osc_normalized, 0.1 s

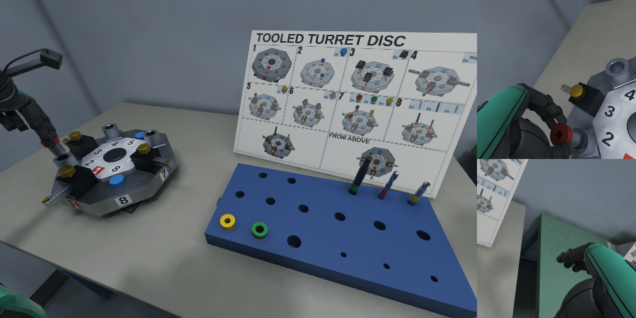R 373 -401 306, 0 1 -100, 90 -43 0, 96, tips 15 -12 123, 21 106 124, 4 106 125, -13 107 122, -28 104 102. L 396 582 139, -1 0 -100, -51 -86 0, 23, tips 15 -26 124, 25 -63 125, 6 -65 126, -10 -42 56, -22 -42 51. Base. Head 17 32. Camera 152 26 387, 72 25 -64, 29 -96 -4

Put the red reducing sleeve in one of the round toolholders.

[0.000, 0.000, 0.000, 0.000, 0.000, 0.000, -1.00, 0.000, 0.000, 0.000, 0.000, 0.000, 0.000, 0.000, 0.000, 0.000, 0.000, 0.000, 0.000, 0.000, 0.000, 0.000, 0.000, 0.001, -0.007, 0.000, 0.000, 0.000, 0.82, 0.000, 0.000, 0.000, 0.000, 0.000, 0.000, 0.000, 0.000, 0.000, 0.000, 0.000, 0.000, 0.000, 0.000, 0.000, 0.000, 0.000, 0.000, 0.000, 0.000]
